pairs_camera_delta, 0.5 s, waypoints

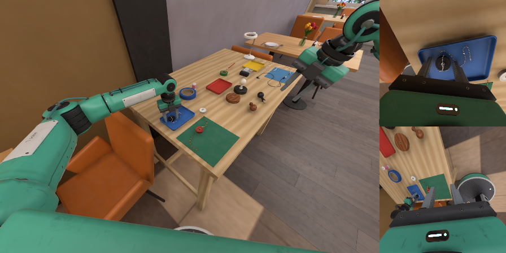R 333 -113 464, -17 50 85, 60 74 -31, 39. L -101 -48 771, 1 68 73, 90 -32 29, 54. Camera 549, 0 -68 -73

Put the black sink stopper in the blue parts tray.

R: position x=+0 y=+0 z=+0 | L: position x=+0 y=-28 z=-30 rotation rx=-0.1 ry=-0.1 rz=+0.1
